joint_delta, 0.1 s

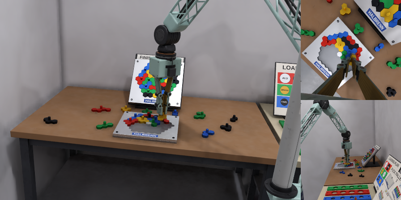R joints -49 39 101 0 40 10, 535 589 82, 0 0 -100, 63 -78 0, 11. Torso joints 94. Base. Camera -824 518 609, 94 9 -34, 11 -99 5

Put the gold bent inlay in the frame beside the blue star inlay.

R500501500500499500489 B500500500
